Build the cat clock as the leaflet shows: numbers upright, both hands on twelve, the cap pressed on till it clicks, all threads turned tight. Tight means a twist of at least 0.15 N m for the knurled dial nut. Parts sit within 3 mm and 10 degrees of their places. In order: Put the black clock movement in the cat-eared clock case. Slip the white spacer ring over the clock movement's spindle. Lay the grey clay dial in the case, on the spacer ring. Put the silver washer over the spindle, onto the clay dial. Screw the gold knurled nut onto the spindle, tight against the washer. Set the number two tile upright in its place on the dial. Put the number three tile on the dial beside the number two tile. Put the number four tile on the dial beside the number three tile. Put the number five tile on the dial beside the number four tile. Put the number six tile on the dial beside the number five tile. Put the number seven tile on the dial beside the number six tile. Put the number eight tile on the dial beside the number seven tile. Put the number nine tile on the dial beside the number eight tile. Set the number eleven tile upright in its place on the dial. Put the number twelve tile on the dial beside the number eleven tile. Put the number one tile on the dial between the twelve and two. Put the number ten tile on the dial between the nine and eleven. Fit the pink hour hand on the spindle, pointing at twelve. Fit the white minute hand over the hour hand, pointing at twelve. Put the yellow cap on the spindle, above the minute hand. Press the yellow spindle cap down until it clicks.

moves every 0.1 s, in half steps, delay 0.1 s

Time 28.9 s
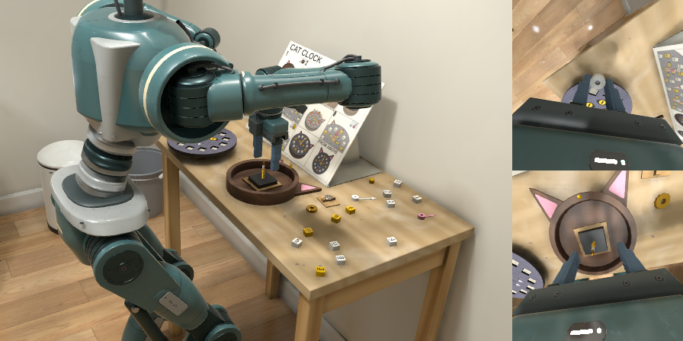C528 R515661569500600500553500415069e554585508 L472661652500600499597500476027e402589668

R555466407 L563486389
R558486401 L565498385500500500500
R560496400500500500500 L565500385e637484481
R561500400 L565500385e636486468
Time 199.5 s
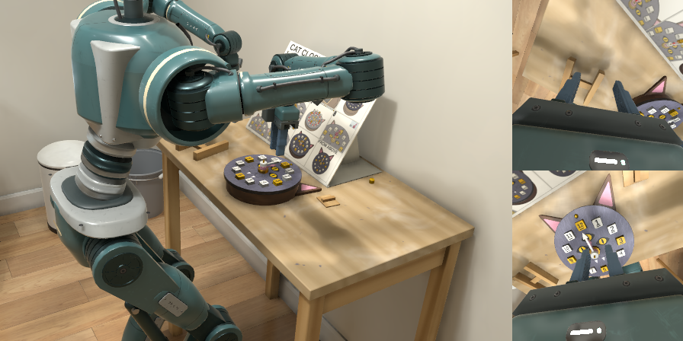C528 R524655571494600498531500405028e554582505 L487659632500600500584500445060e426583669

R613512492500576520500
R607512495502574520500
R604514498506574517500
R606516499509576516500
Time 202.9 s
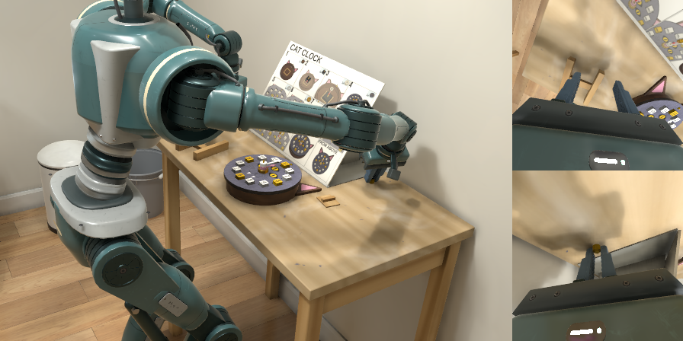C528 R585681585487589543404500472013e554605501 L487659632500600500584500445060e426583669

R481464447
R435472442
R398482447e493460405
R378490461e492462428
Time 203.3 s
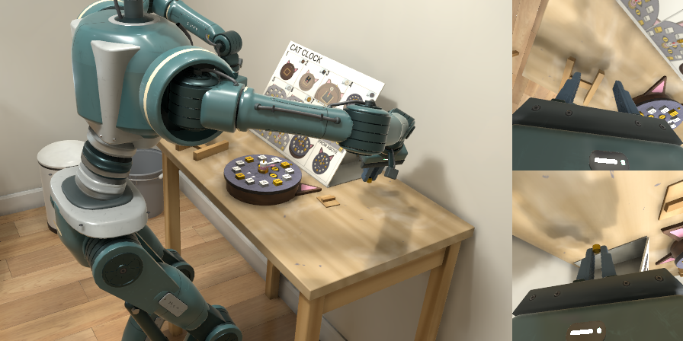C528 R579674574488589543404501472013e555600488 L487659632500600500584500445060e426583669

R368488473
R368480482
R370464492
R373454499
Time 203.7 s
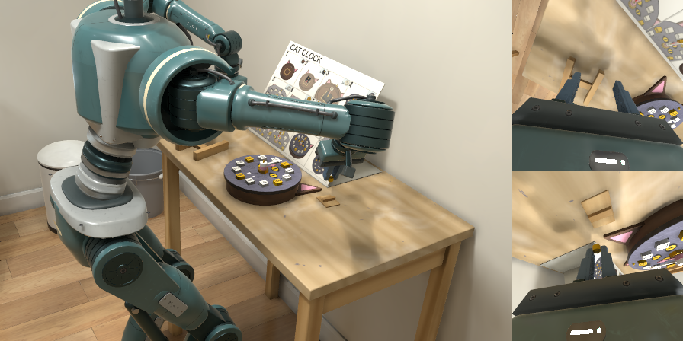C528 R552670568488589544404501472013e553593475 L487659632500600500584500445060e426583669

R377444506
R382440512
R384440513e507468533
R393452513e508470547
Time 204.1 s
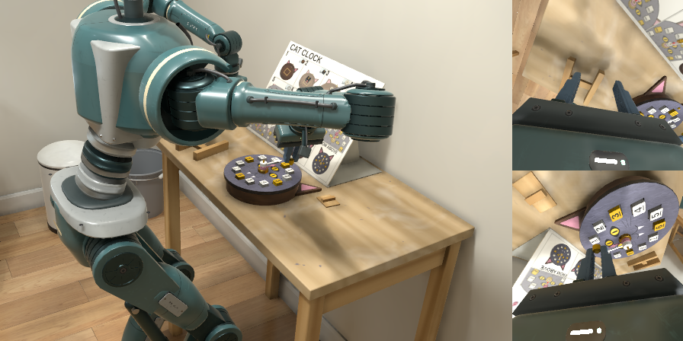C528 R526658570488589544404501472013e553587475 L487659632500600500584500445060e426583669

R427488511
R464524505
R490528500
R498512500
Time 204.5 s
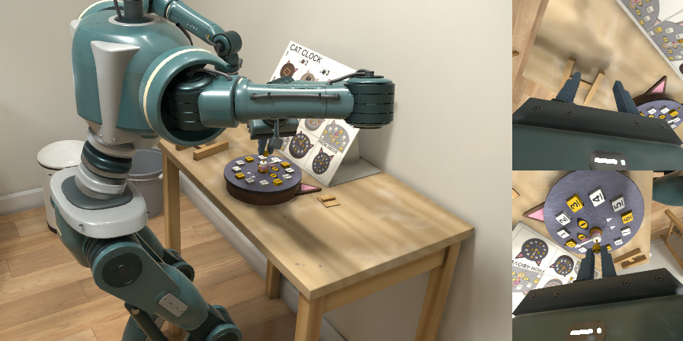C528 R513657571487589544404500472013e554585483 L487659632500600500584500445060e426583669

hold
hold
hold
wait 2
R498508511
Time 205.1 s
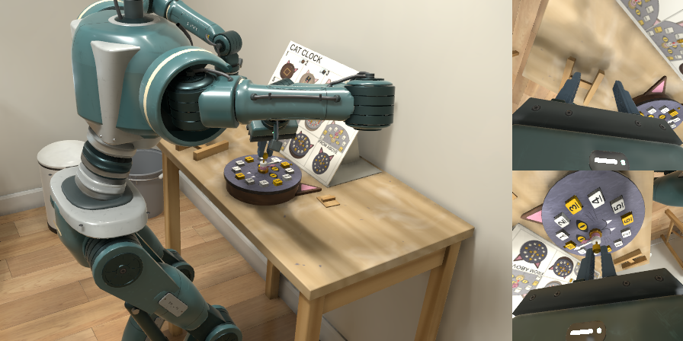C528 R513657571487589544404500472013e555586484 L487659632500600500584500445060e426583669

R496514519
R495518517
R500518508
R500516500
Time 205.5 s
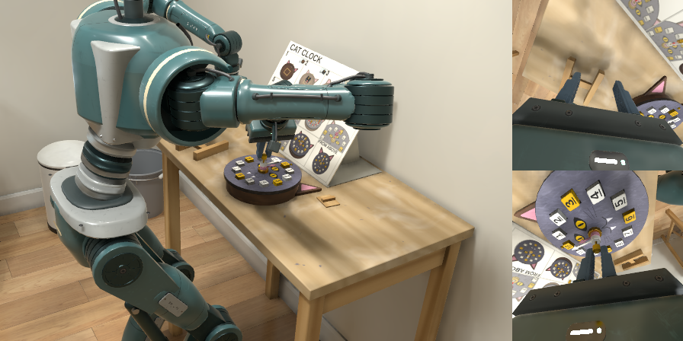C528 R512660574487589544404500472013e555588487 L487659632500600500584500445060e426583669

R500514500
R500514500
R500518500498500500500
hold
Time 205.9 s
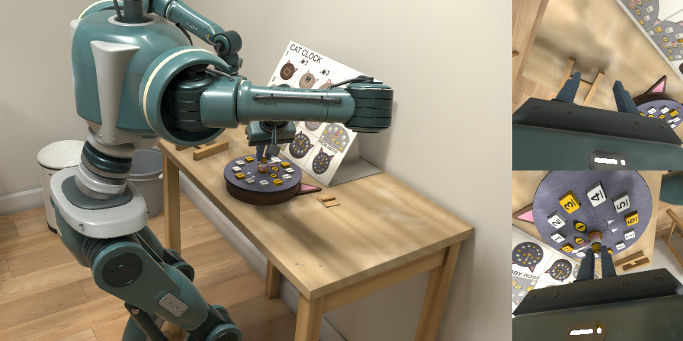C528 R512661574488589544404501472013e555589488 L487659632500600500584500445060e426583669

hold
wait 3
R500510500
R500504500498500500510
R500502500498500500509
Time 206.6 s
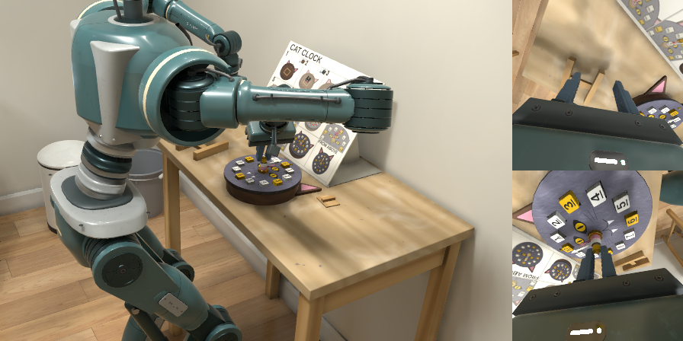C528 R512662574487589544404500472013e555589488 L487659632500600500584500445060e426583669

hold
hold
R500498500
R500490502494500499500
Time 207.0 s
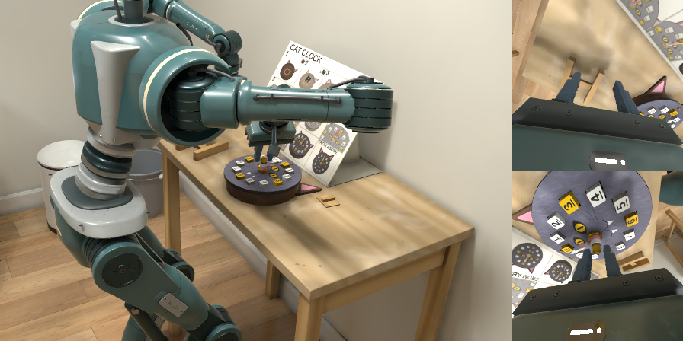C528 R512662574487589543404500472022e555589488 L487659632500600500584500445060e426583669

R498480502483500497500e501466535
R500484498465500491500e499450567
R502494491452500485500e492446593
R504498489446500484500e487456598
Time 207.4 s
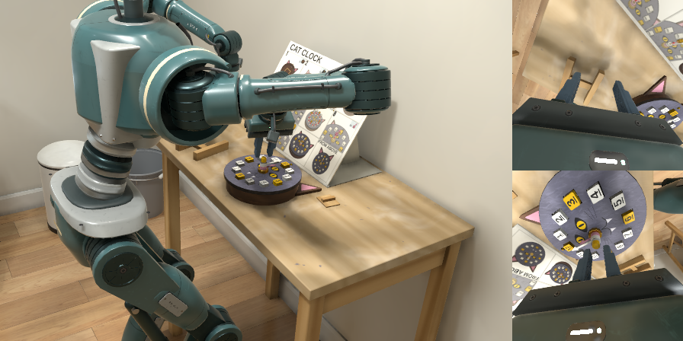C528 R512659574492596527404500472022e555584495 L487659632500600500584500445060e426583669

R504496489451500488478e481468589
R501496494470500492500e487482556
hold
hold
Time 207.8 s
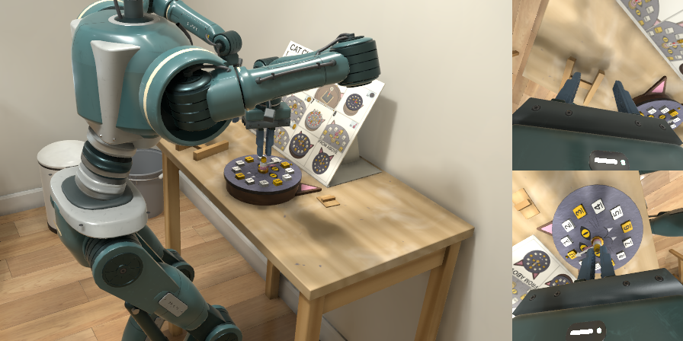C528 R513658572500600500404500472006e552577513 L487659632500600500584500445060e426583669

hold
R500500500
hold
R500504500
R500508500
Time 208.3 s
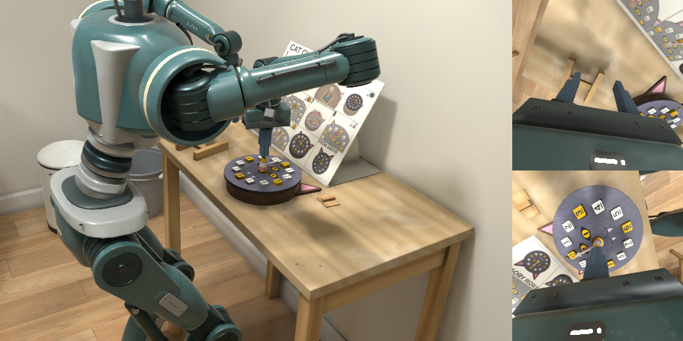C528 R513659572500600500404500472000e552577513 L487659632500600500584500445060e426583669

R500512500
R500512500
R500512500
R500516500
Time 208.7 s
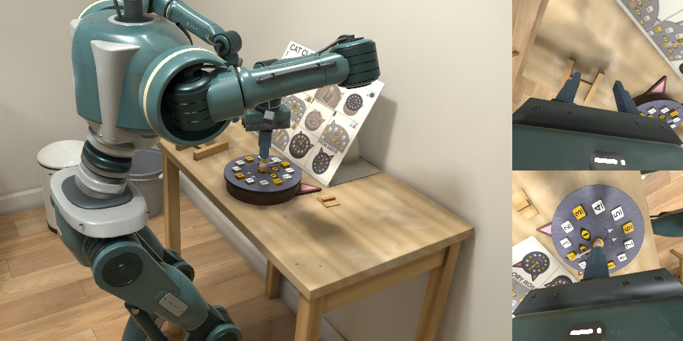C528 R513660572500600500404500472000e552577513 L487659632500600500584500445060e426583669

R500522500
R500526500
hold
hold
hold
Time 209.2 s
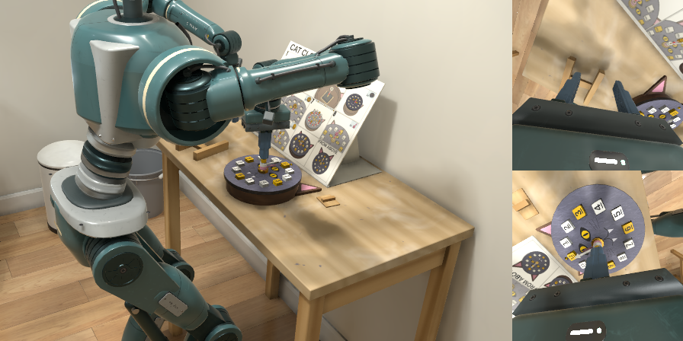C528 R513660572500600500404500472000e552578514 L487659632500600500584500445060e426583669

R500518500
R500512500
R500502500
R500490498
R505472493
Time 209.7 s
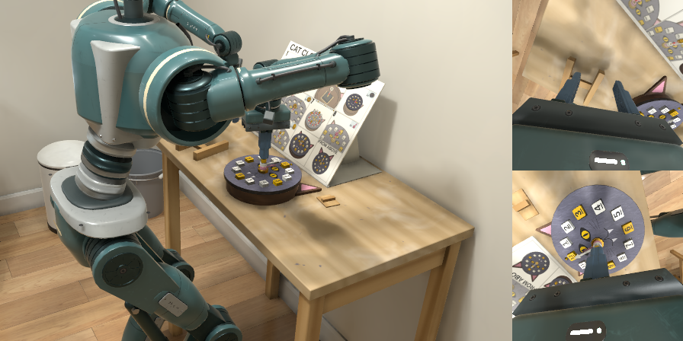C528 R513660572500600500404500472000e552578514 L487659632500600500584500445060e426583669

R512458479
R529450451
R546450425500500500540
R559454407500500500540
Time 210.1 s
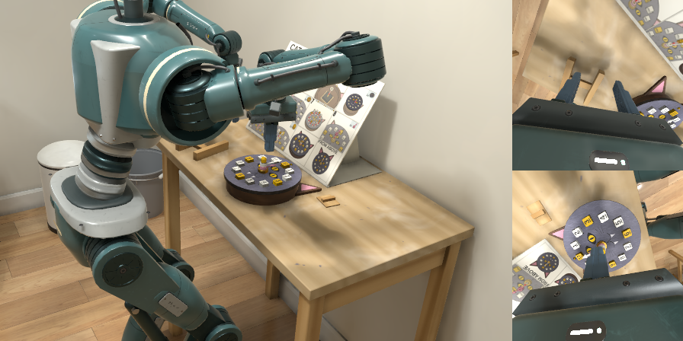C528 R517651565500600500404500472000e553574505 L487659632500600499584500445060e426583669

R562458402500500500540e487488364
R560462404498500500540e477496368
R555466409498500500540e469506378
R543474428500500500540
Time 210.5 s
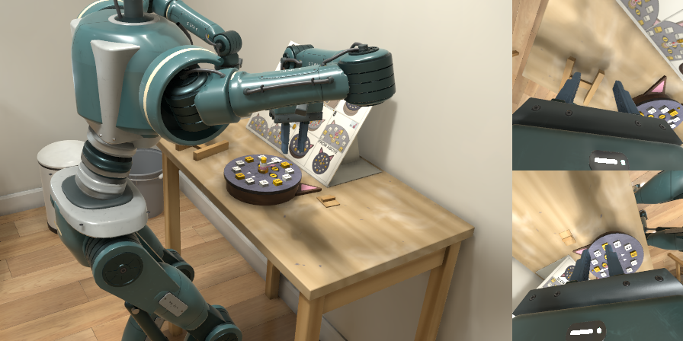C528 R530642546500600500404500472033e551572477 L487659632500600499584500445060e426582669

R531482451500500500540
R516490476498500500540
R507496493498500498540
R502500500498500498540
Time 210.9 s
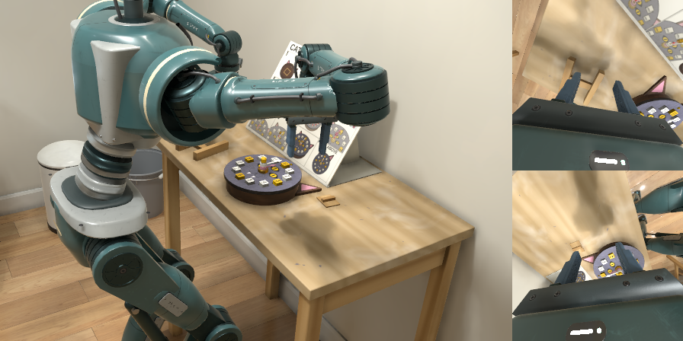C528 R536639537500600500404500472069e546574462 L487659632500600500584500445060e426583669

R500502500500500500537
hold
hold
hold
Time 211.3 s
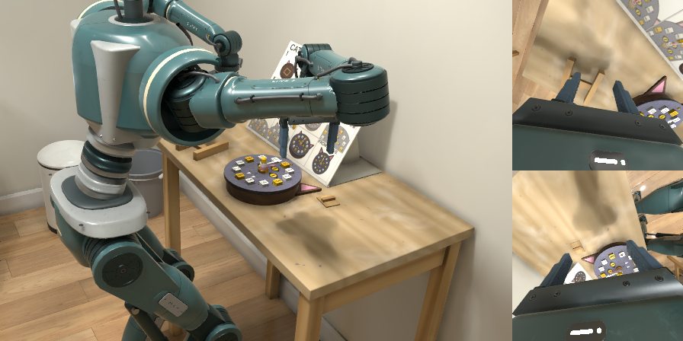C528 R536639537500600500404500472105e546574462 L487659632500600500584500445060e426583669

hold
hold
hold
hold
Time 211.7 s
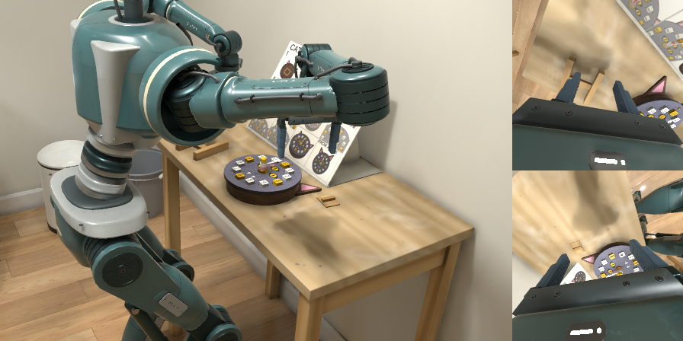C528 R536639537500600500404500472110e546574462 L487659632500600500584500445060e426583669

hold
hold
hold
hold
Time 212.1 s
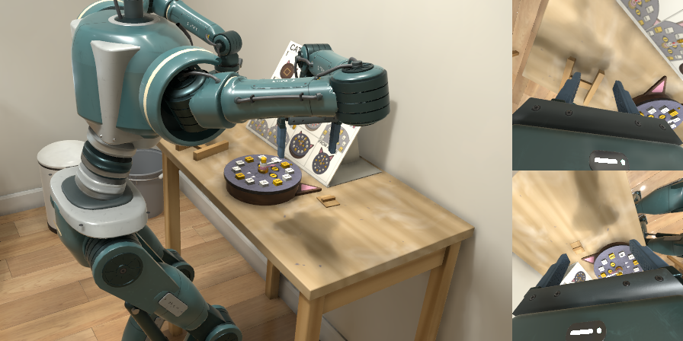C528 R536639537500600500404500472110e546574462 L487659632500600500584500445060e426583669

done
